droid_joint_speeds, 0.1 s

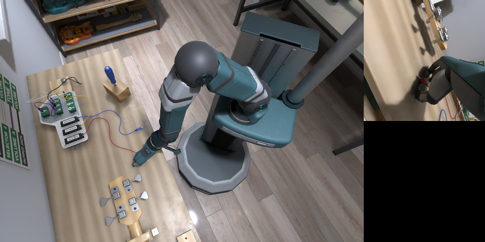R joints 50 38 136 -36 -31, 339 -338 798, -14 -31 -94, 90 -44 0, 11, tips 17 29 106, 17 66 108, 6 43 74. Torso joints 620. Base. Camera 521 -112 1712, -41 -12 -90, -36 93 3

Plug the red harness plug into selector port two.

[0.00, 0.00, 0.00, 0.00, 0.00, 0.94, 0.000, 0.000, 0.000, 0.001, -0.011, 0.005, 0.000, 0.000, 0.000, 0.000, 0.000, 0.000, 0.00]
